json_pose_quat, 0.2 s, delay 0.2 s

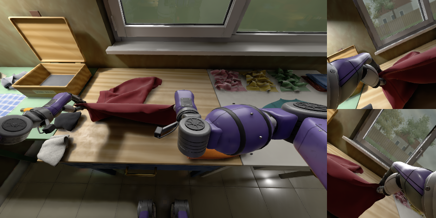R 453 -61 948, 50 -4 -86, 86 -3 50, 0, tips 16 39 125, 19 53 126, 4 49 126, -12 47 122. L 488 372 902, 48 -23 -85, -87 0 -49, 0, tips 14 -38 125, 20 -52 126, 4 -48 126, -13 -47 121. Base. Head 0 53. Camera 164 0 1297, 61 0 -79, 0 -100 0
{"right": {"position": [0.453, -0.061, 0.948], "rotation": [0.194, 0.697, 0.668, 0.175], "gripper": 0.000, "thumb": [0.016, 0.039, 0.125], "index": [0.019, 0.053, 0.126], "middle": [0.004, 0.049, 0.126], "ring": [-0.012, 0.047, 0.122]}, "left": {"position": [0.488, 0.372, 0.902], "rotation": [0.101, -0.658, 0.701, -0.257], "gripper": 0.000, "thumb": [0.014, -0.038, 0.125], "index": [0.020, -0.052, 0.126], "middle": [0.004, -0.048, 0.126], "ring": [-0.013, -0.047, 0.121]}, "base": [0.000, 0.000, 0.000], "head": [0.000, 0.919]}

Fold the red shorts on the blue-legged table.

{"right": {"position": [0.417, -0.064, 0.922], "rotation": [0.190, 0.694, 0.668, 0.190], "thumb": [0.017, 0.063, 0.116], "index": [0.019, 0.039, 0.120], "middle": [0.005, 0.041, 0.122], "ring": [-0.012, 0.048, 0.122]}, "left": {"position": [0.449, 0.371, 0.887], "rotation": [0.112, -0.660, 0.701, -0.246], "thumb": [0.017, -0.060, 0.116], "index": [0.020, -0.037, 0.120], "middle": [0.005, -0.041, 0.122]}}
